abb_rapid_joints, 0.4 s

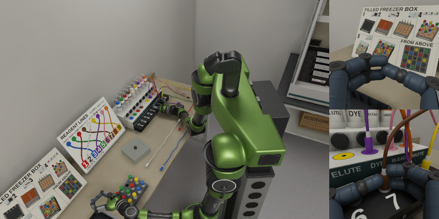R joints 74 14 60 95 -56 -18, 383 -797 855, 53 -84 -5, -84 -54 9, 3, tips 0 -10 124, 12 10 130, -12 11 131. L joints -6 2 91 82 -40 5, 689 93 953, 100 -9 -2, -9 -99 -7, 0, tips 0 5 128, 12 -4 131, -12 -4 131. Torso joints 616. Base. Camera 234 731 2121, 4 -75 -67, -100 1 -7
T_ROB_R: MoveAbsJ [73.8,13.9,59.8,94.6,-56.1,-17.9], vmax, fine, tool0;
T_ROB_R: g_MoveTo 3.3;
T_ROB_R: Set_thumb [0.0,-9.6,123.8];
T_ROB_R: Set_index [11.5,10.1,130.3];
T_ROB_R: Set_middle [-11.5,11.4,131.1];
T_ROB_L: MoveAbsJ [-5.6,1.9,90.5,81.6,-39.9,5.5], vmax, fine, tool0;
T_ROB_L: g_MoveTo 0.0;
T_ROB_L: Set_thumb [0.0,4.7,128.0];
T_ROB_L: Set_index [11.5,-3.5,130.7];
T_ROB_L: Set_middle [-11.5,-3.5,130.6];
Set_torso [616.3];
Set_base [0.0,0.0,0.0];

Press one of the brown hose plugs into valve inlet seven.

T_ROB_R: MoveAbsJ [73.9,13.0,62.1,93.7,-56.1,-16.2], vmax, fine, tool0;
T_ROB_R: g_MoveTo 0.0;
T_ROB_R: Set_thumb [0.0,6.7,112.2];
T_ROB_R: Set_index [11.5,-7.2,119.4];
T_ROB_R: Set_middle [-11.5,-7.4,119.0];
T_ROB_L: MoveAbsJ [-5.6,1.9,90.8,81.4,-39.9,5.7], vmax, fine, tool0;
T_ROB_L: Set_thumb [0.0,5.7,127.8];
T_ROB_L: Set_index [11.5,-2.8,130.3];
T_ROB_L: Set_middle [-11.5,-2.9,130.3];
Set_base [0.0,-0.2,0.0];
